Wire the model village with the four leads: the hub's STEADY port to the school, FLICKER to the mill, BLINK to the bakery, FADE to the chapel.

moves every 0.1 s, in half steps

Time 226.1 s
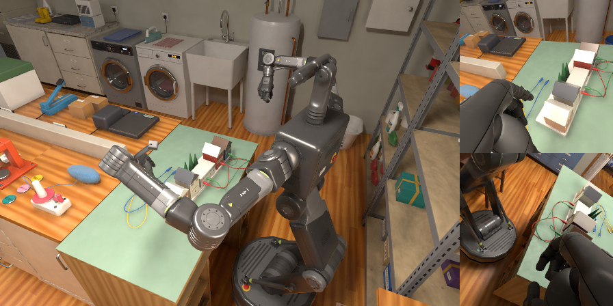C539 R561684596518598504460511409008t518530606i518564608m506543574r490540566l478539560e627630580 L441663417538591514536500407072t515513623i515395624m506456574r490459567l479461559e492643350

R597502537485568499500e604550480
R598498533485568497500
R599498531485566497500
R600496524485564497500
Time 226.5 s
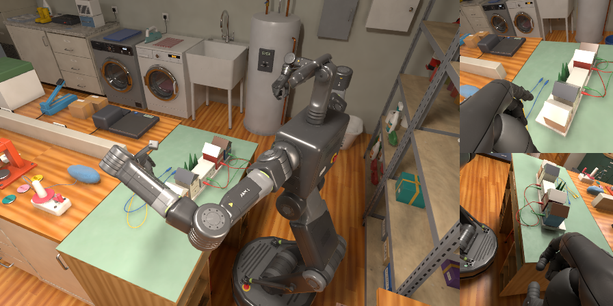C539 R583684603516597484419503441008t518530606i518564608m506543574r490540566l478539560e648640575 L441663417538591514536500407072t515513623i515395624m506456574r490459567l479461559e492643350

R603494520485566497500 L500498500
R606490515483566498500
R605490511484564500500
R598490508484560500500
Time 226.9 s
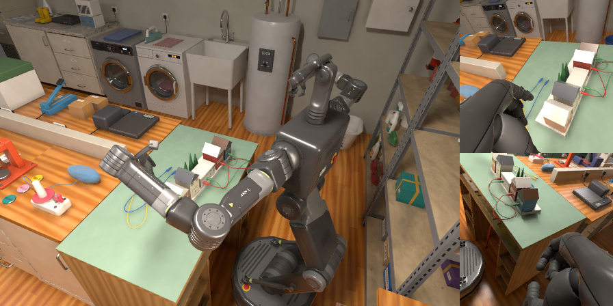C539 R604683605505594467401499484008t518530606i518564608m506543574r490540566l478539560e664653565 L442662417538591514536500407072t515513623i515395624m506456574r490459567l479461559e492643350

R586492507485554499500
R561494507489538498500e525538468
R538496506493524497500
R515496503
